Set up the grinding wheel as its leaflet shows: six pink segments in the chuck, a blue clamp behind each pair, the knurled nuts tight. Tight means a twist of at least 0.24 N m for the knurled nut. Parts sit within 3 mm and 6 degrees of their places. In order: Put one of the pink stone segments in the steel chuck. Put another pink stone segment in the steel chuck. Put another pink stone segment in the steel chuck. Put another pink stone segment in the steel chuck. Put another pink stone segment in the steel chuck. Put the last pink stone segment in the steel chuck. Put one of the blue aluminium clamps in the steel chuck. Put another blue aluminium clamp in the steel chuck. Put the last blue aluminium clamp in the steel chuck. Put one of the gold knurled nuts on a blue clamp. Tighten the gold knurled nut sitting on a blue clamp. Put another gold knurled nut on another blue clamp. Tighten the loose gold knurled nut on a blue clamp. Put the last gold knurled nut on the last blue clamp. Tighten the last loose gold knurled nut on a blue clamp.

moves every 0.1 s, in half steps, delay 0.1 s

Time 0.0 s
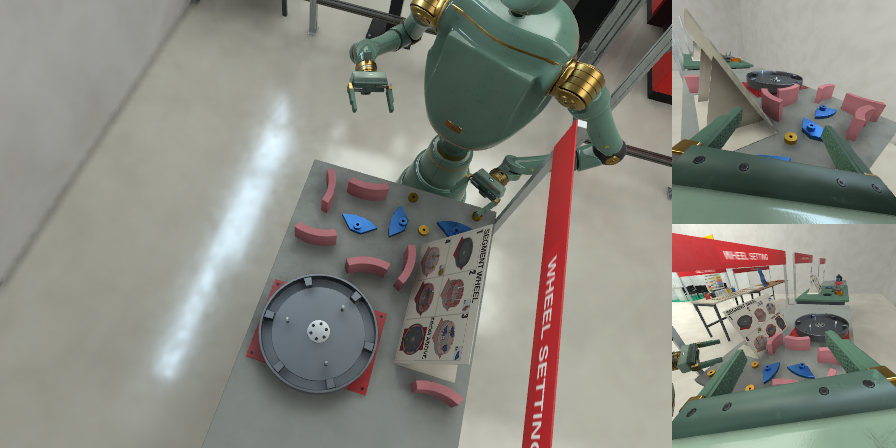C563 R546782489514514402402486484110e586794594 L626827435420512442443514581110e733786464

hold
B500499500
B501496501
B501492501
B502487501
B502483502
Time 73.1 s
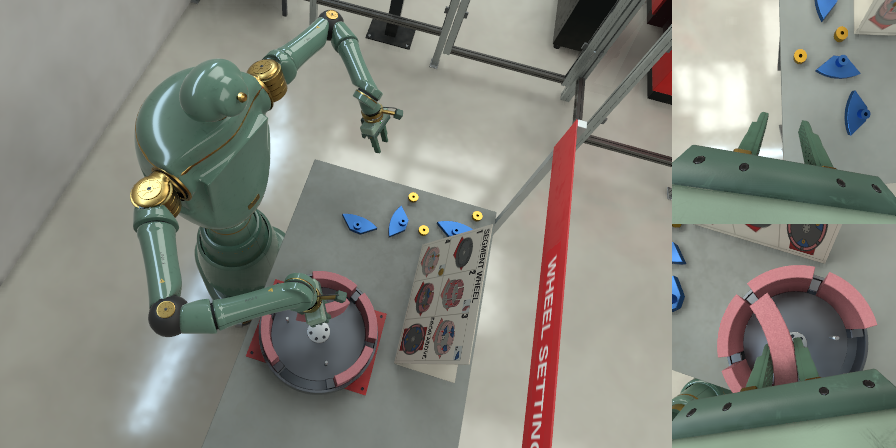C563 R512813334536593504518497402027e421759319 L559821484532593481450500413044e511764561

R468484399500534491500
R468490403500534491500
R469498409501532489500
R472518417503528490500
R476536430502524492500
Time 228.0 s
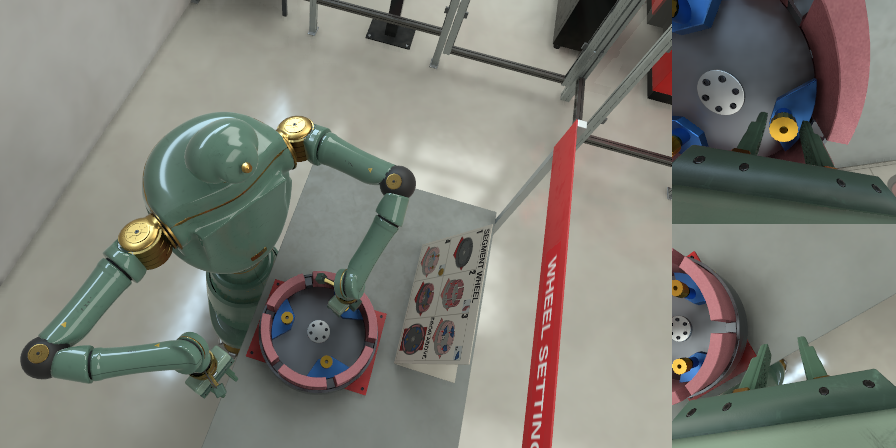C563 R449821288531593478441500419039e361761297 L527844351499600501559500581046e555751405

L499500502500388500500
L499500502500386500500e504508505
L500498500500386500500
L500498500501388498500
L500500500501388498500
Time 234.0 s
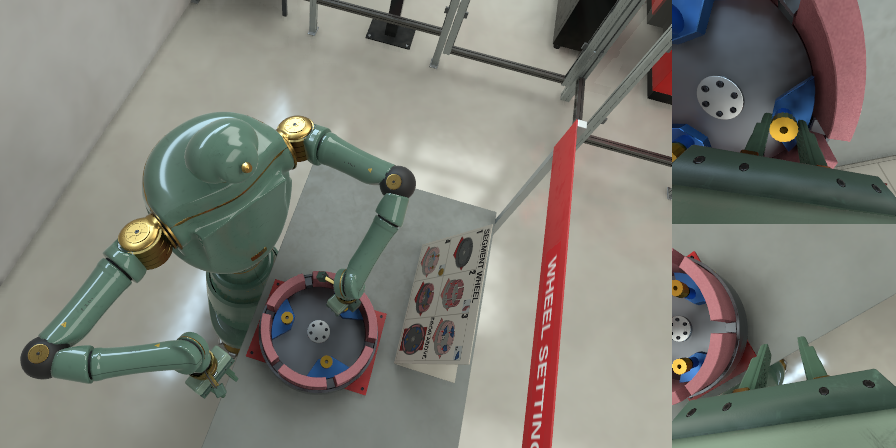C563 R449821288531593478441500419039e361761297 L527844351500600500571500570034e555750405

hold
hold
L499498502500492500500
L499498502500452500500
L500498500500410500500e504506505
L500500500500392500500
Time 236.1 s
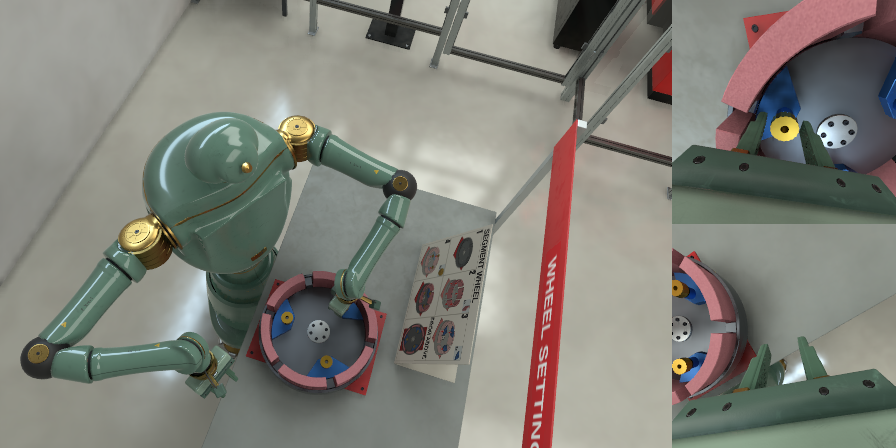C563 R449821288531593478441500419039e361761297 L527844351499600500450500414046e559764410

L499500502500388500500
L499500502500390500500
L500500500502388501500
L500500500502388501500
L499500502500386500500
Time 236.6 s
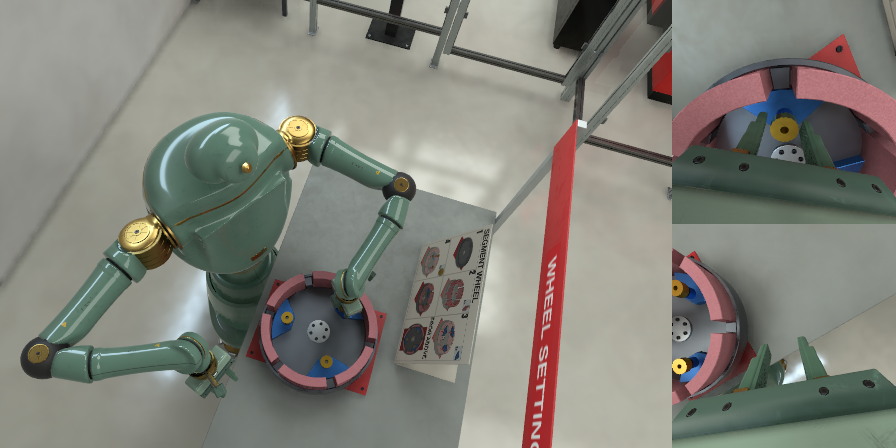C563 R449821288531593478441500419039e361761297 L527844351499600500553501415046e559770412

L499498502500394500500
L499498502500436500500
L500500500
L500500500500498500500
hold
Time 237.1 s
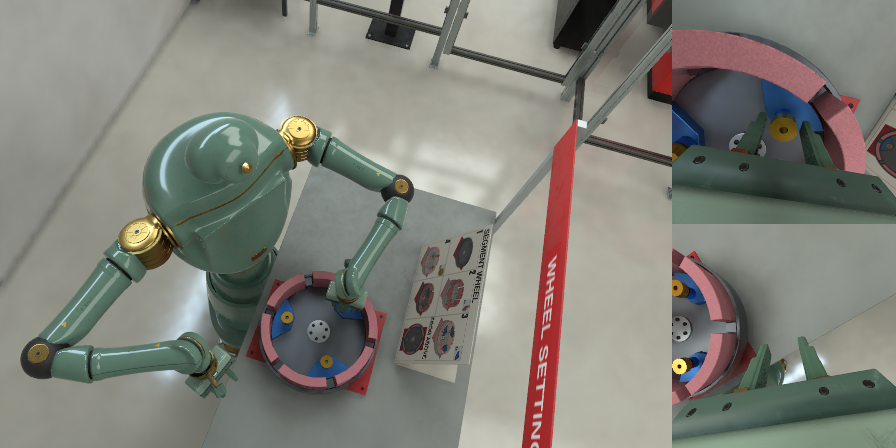C563 R449821288531593478441500419039e361761297 L527844351499600500596501472046e560775414

L499500502500500500460
L499500502500500500460
L500500500500502500465
hold
L500500500500508500500
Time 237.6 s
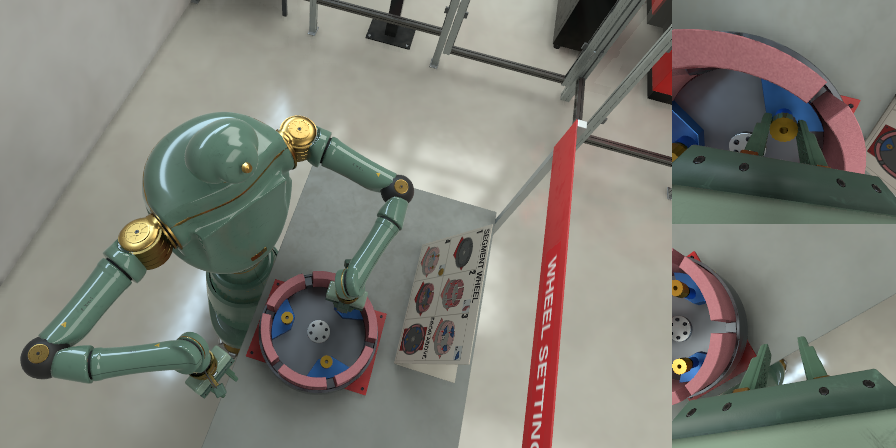C563 R449821288531593478441500419039e361761297 L527844351499600500596501472034e560775414

L500500500500548500500
L501500498500592500500e499472488
L501500498500610500500
L500500500500612500500
L498500499498612499500
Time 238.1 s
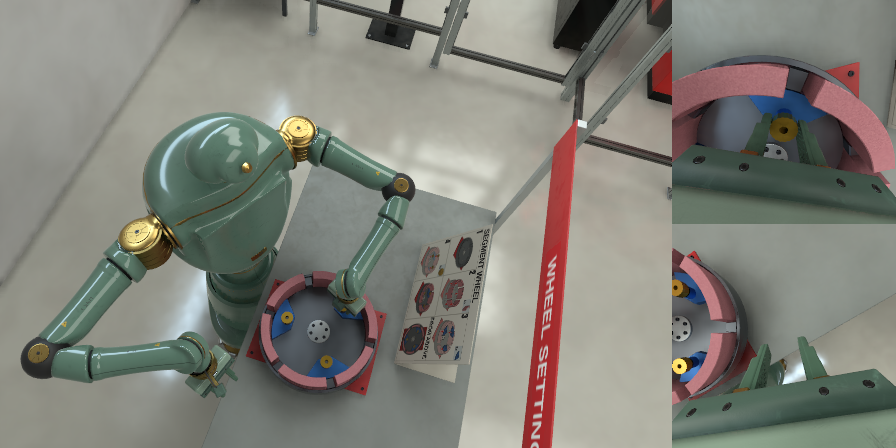C563 R449821288531593478441500419039e361761297 L527844351499600500565501424034e560770413

L498500499498614499500
L498500499498612499500
L498500499498612499500
L499500502497612501500
L499500502497614501500
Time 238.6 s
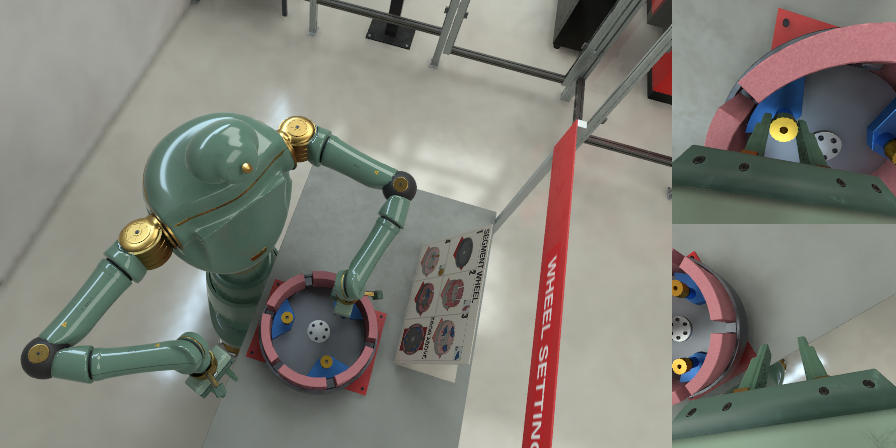C563 R449821288531593478441500419039e361761297 L527844350499600501463501407034e559764410

L499500502497612501500
L499500502497612501500
L499500502499614502500
L499500502499614502500
L499500502499612502500e493478492
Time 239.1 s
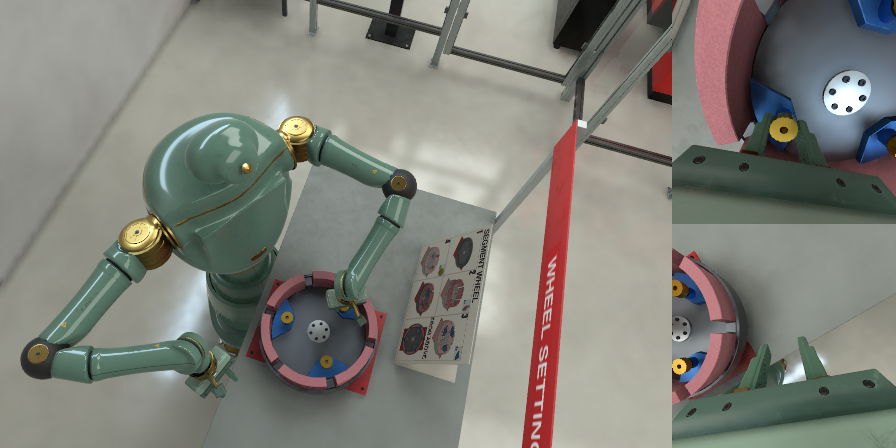C563 R449821288531593478441500419039e361761297 L527844350500600500401500490034e558759408

L501500503499612502500
L501500503500612500500
L501500503500612500500
L501500503500612500500
L501500503500612500500
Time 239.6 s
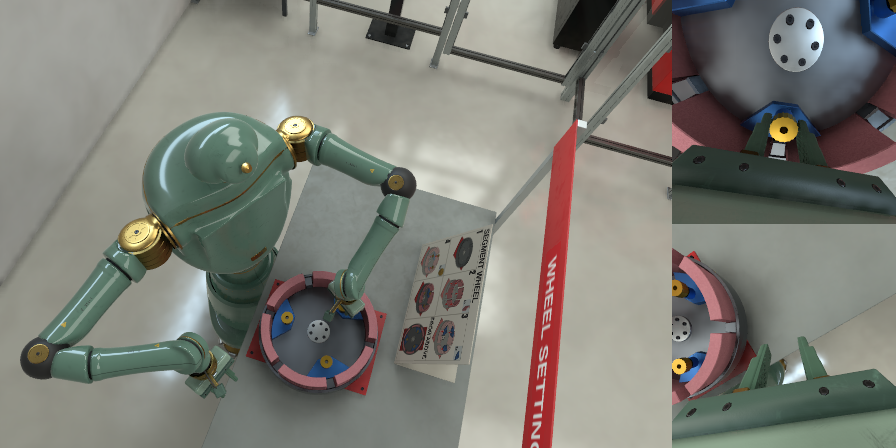C563 R449821288531593478441500419039e361761297 L527844350499600500445499583034e556754406

L502500501500614500500
L502500501499614502500
L502500501497614501500
L499500502498610499500
L499500502500568500500
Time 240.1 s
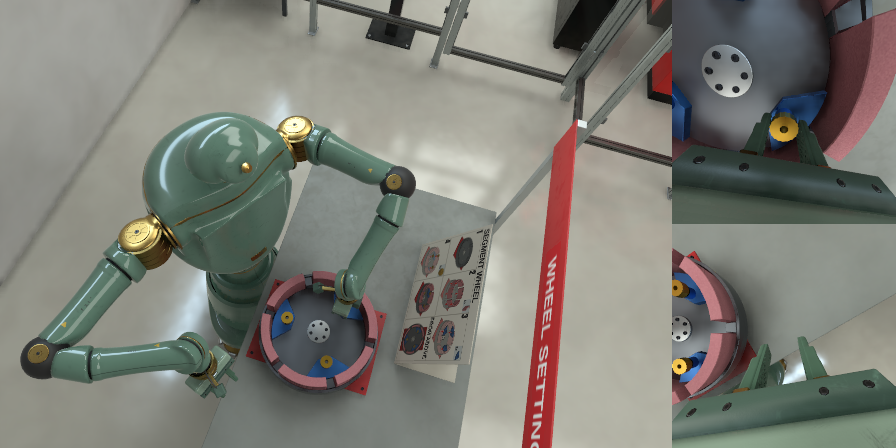C563 R449821288531593478441500419039e361761297 L527844350499600500547500589035e555751405

L499500502499524502500
hold
hold
L500500500500522500500
L500500500500538500500
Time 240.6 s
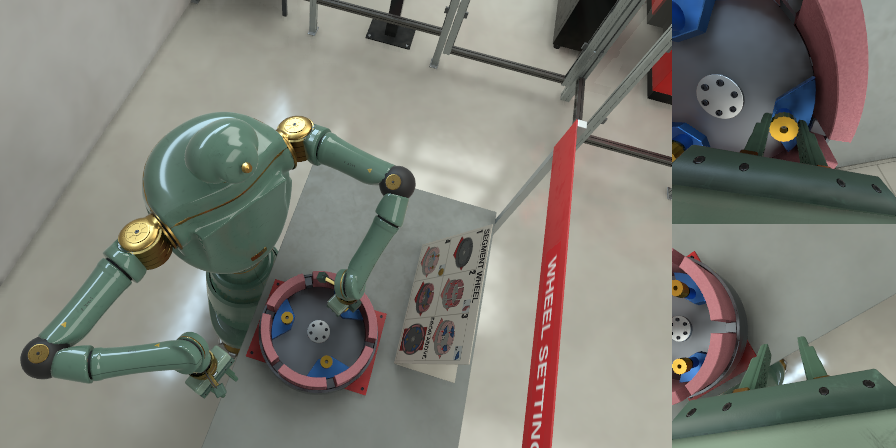C563 R449821288531593478441500419039e361761297 L527844350499600501570500571035e554750405

L499500502498528499500
L499500502498512499500
hold
hold
L500500500500502500511
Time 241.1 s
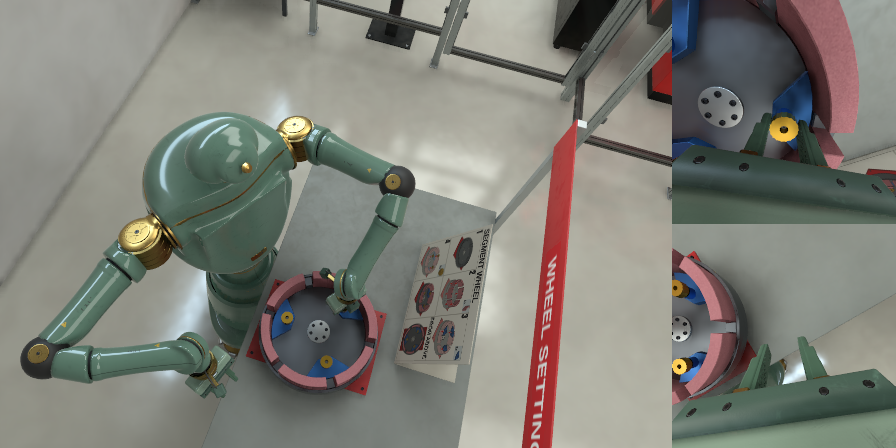C563 R449821288531593478441500419039e361761297 L527844350500600500582500558035e554750405

hold
hold
hold
L499498502
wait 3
L504472502500498500500
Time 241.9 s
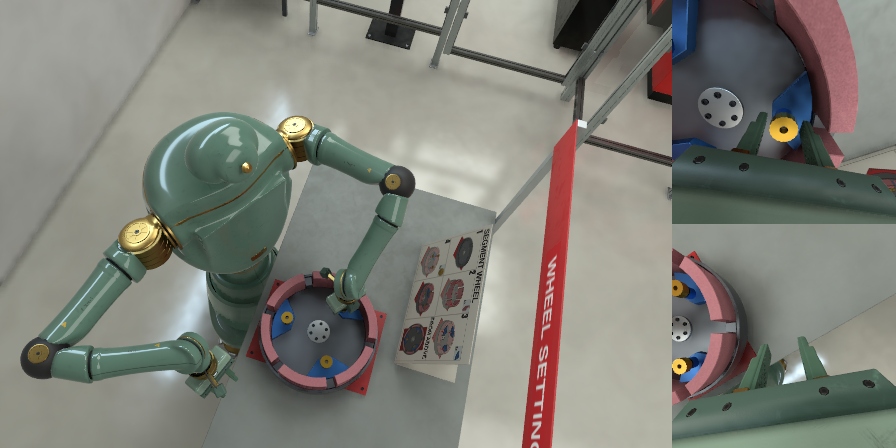C563 R449821288531593478441500419039e361761297 L527844350500600500582500557046e554750405

L506442506498492499500
L518422517493478496500
L534414530489462492500
L549416540482448491500
L558422545476438489500
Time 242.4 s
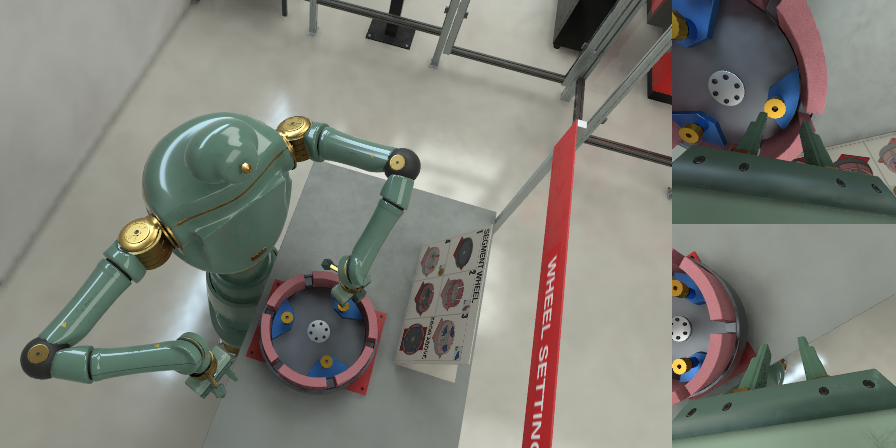C563 R449821288531593478441500419039e361761297 L531829354503600495572501570046e557739414

L564430550472430492500
L565440553471430496500
L555452545472442497500
L542462532479454498500e510512575
L523480517489474499500e507518538
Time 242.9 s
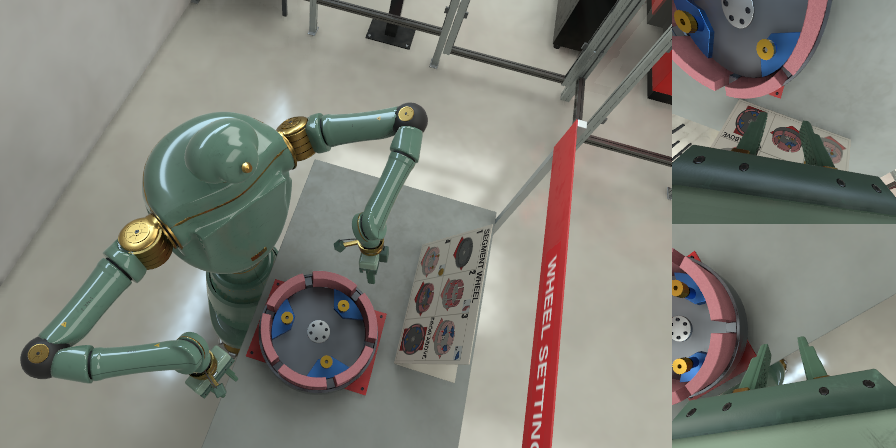C563 R449821288531593478441500419039e361761297 L548810367518595475520521596046e561732444

Le504508514
L500500500500500500500
hold
hold
hold
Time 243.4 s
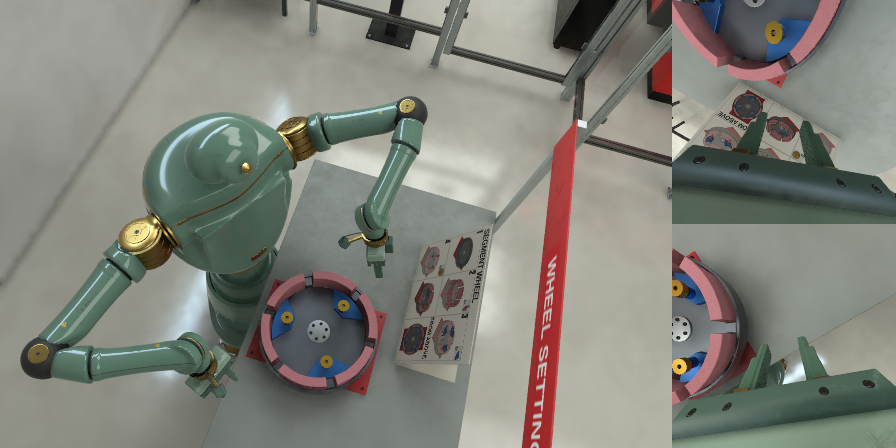C563 R449821288531593478441500419039e361761297 L551808369521594473509526596046e562735449

hold
hold
hold
hold
hold
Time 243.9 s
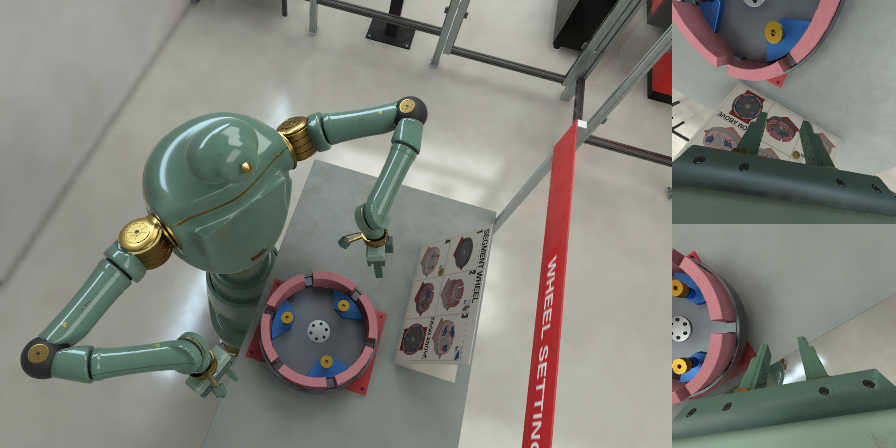C563 R449821288531593478441500419039e361761297 L551808369521594473509525596046e562735449

done
